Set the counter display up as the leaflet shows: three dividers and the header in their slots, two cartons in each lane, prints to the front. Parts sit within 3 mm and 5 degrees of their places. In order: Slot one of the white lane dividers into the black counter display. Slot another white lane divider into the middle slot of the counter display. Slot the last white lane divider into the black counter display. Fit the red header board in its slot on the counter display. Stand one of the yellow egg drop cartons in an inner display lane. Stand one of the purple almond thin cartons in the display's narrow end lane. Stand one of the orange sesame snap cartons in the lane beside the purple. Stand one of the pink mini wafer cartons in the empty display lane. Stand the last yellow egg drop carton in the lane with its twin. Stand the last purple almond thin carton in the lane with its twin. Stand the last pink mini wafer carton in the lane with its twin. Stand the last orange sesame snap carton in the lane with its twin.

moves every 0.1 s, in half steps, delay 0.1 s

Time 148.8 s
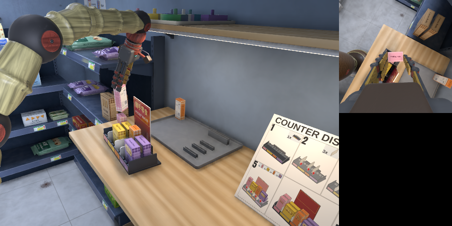C523 R447574500464592517529493596048e423517395

R445518466494428501500
R449528469493430503500
R451538467493430503500
R453554468493434503500
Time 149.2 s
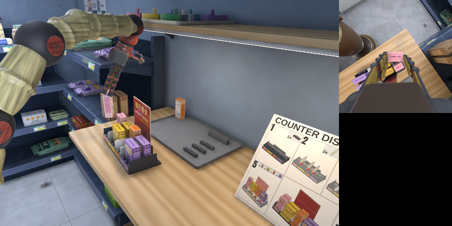C523 R436579494460591494480498598048e422521402

R454566470496442501500
R464570474496458501500
R475562481498474500500
R486548487498486498500
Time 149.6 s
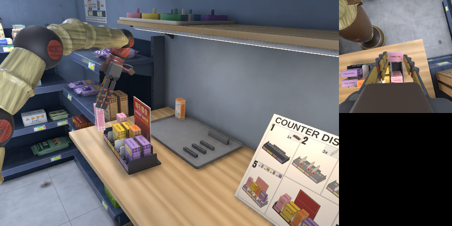C523 R429594490464591479450500587048e418523405

R493530493
R497512493500498498500
R501502496
hold
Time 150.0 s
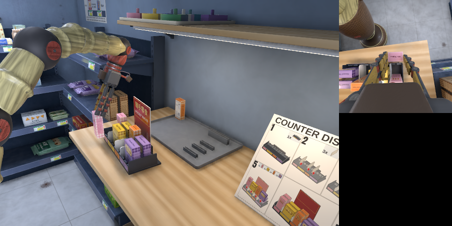C523 R428598489466591478447501585048e417523405

hold
R508494501
R517492507
R530494515
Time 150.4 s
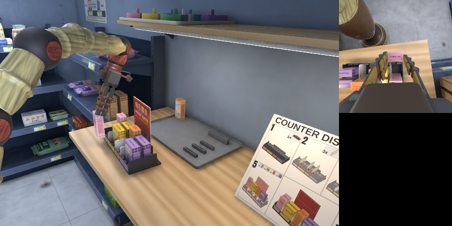C523 R429598490466591478447501585048e418524406

R541498521
R547500524
R545502524500498500500
R533508518
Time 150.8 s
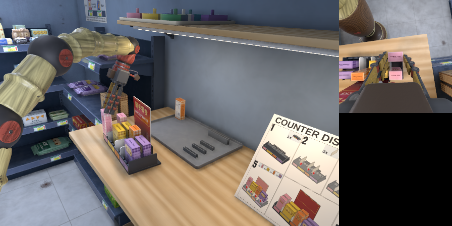C523 R437598495465591477447501585048e422529411

R523516510
R511526504
R504534499
R500530498
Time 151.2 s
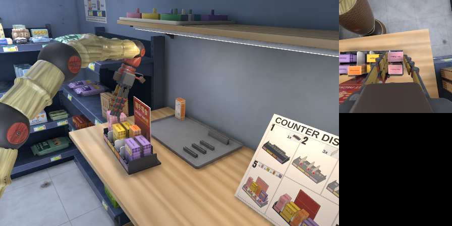C523 R442603497466591477447501585048e425534415

R500520498500500500510
hold
R499500496
hold
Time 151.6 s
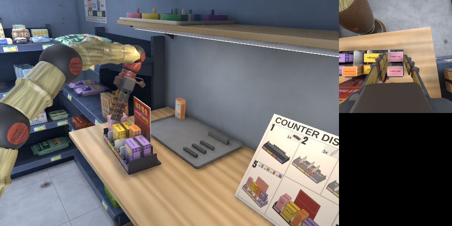C523 R442607497465591477447501584051e426535416

hold
hold
hold
hold
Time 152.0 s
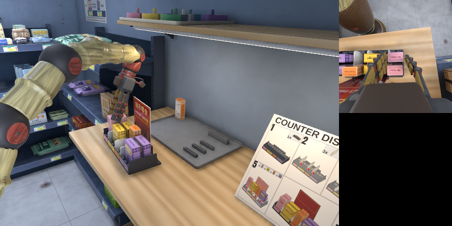C523 R442607497466591477447501585058e426535416

hold
hold
R500482498
R500466498
R499452494
